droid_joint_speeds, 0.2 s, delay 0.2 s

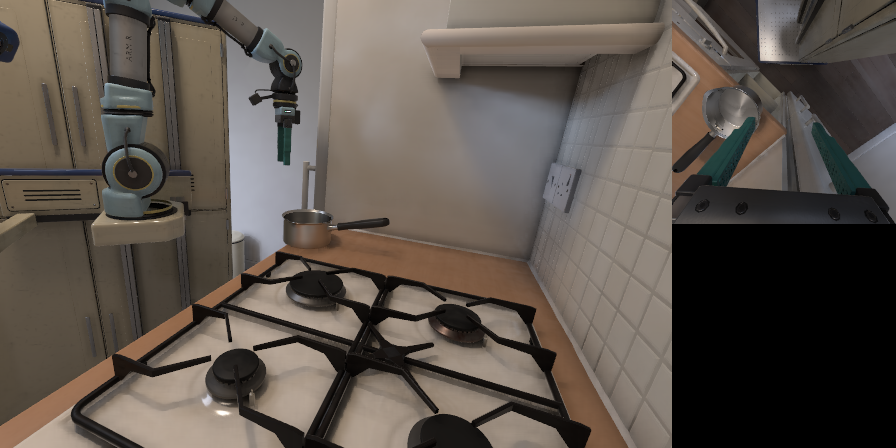R joints 2 -3 10 121 1 62 11, 511 -80 201, 0 0 -100, 7 100 0, 77. Torso joints 670. Camera 266 -967 298, 41 86 -29, 91 -41 7

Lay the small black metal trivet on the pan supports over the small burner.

[0.32, 0.07, -0.32, 0.06, -0.04, -0.14, -0.28, 0.07, 0.000]
